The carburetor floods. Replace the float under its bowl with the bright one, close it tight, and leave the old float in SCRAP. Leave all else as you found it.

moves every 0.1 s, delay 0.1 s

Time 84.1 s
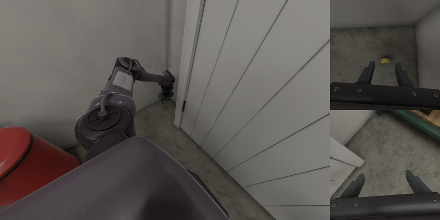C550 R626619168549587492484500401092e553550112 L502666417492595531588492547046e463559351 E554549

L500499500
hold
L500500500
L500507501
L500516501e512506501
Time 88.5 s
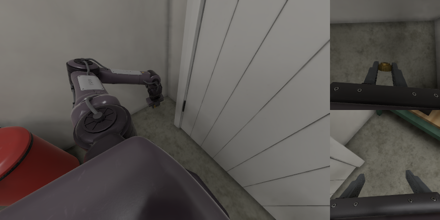C550 R626619168549587492484500401092e553550112 L482651387493595531587491548029e426554337 E554549

L499487468
L502488468
L502488467
L503487468
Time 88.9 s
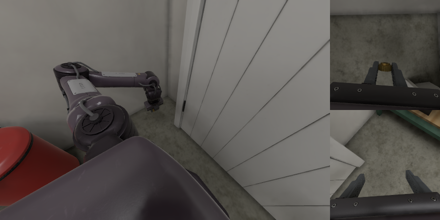C550 R626619168549587492484500401092e553550112 L482646374492595531587491548029e422555333 E554549

L504487469
L503490474
L502493482
L501497490
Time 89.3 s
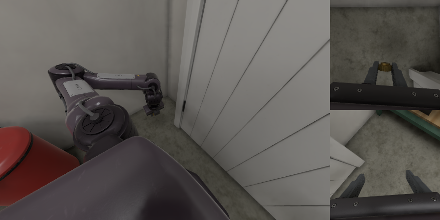C549 R626619168549587492484500401092e553550112 L484641361492595531587491548029e419555331 E554549

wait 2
L500499500
hold
R500498499 L500497500e499496501
R500495499 L500495500e500493500
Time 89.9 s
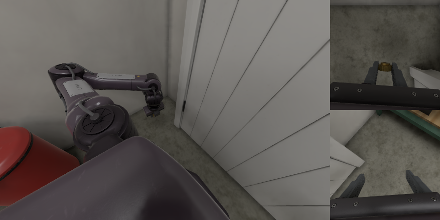C549 R626619168549587492484500401092e553550112 L484641361492595531587492548029e420555331 E554549

R500491500 L500491500e500491501
R499488500e501491500 L500488501e500487500
R499485500e500487500 L499485499e500486500
R500481500e500481500 L500481500e500481500
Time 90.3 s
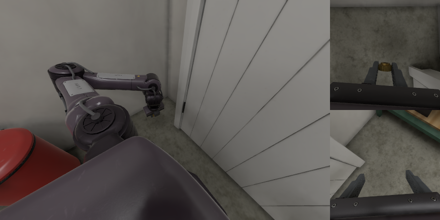C550 R626619168549587492484500401092e553549112 L484641361492595531587492548029e419554331 E554549

R500480500e501479500 L500479500e500479500
R500476500e501477500 L500476500e500477500
R500474500e500477500 L500473500e500477500
R500472500e500477500 L500472500e500477500
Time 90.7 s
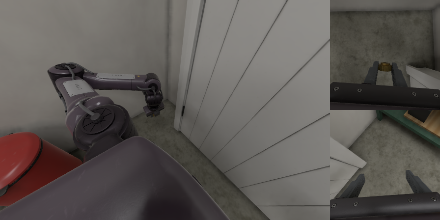C549 R626619168549587492484500401092e553550112 L484641361492595531587491548029e419555331 E554549

R500475500e500477500 L500475500e500478500
R499477500e500478500 L499477500e500478500
R499476500e500478500 L500476500e500477500
R500477499e500477500 L500477499e500477500
